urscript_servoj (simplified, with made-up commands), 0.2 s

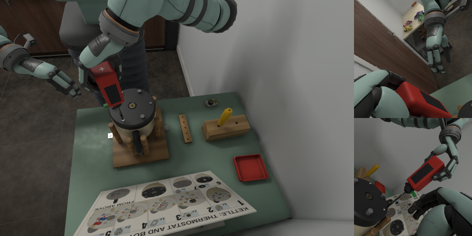R joints 28 47 -34 127 66 -55 22, 407 -69 307, 24 35 -91, 51 75 43, 40, tips 12 13 104, 18 66 106, 4 66 105. L joints 62 38 -36 101 108 -99 24, 462 49 396, 0 1 -100, -35 94 1, 36, tips 13 -14 104, 17 -62 105, 4 -63 105. Torso joints 382. Base. Camera 740 130 693, -47 17 -87, 19 98 8
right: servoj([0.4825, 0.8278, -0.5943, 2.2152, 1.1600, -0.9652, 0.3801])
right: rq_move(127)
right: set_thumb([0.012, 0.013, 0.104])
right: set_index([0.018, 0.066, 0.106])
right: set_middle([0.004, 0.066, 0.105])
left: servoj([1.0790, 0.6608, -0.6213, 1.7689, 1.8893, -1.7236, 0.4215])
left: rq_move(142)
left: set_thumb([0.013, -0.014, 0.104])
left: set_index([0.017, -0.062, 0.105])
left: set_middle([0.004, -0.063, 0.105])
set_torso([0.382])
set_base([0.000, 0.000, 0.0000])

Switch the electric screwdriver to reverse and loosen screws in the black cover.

right: set_index([0.018, 0.067, 0.105])
right: set_middle([0.004, 0.065, 0.106])
left: servoj([1.0756, 0.6601, -0.6224, 1.7717, 1.8851, -1.7212, 0.4206])
left: rq_move(188)
left: set_thumb([0.016, -0.048, 0.093])
left: set_index([0.017, -0.041, 0.099])
left: set_middle([0.004, -0.050, 0.101])
set_base([0.000, 0.000, 0.0004])
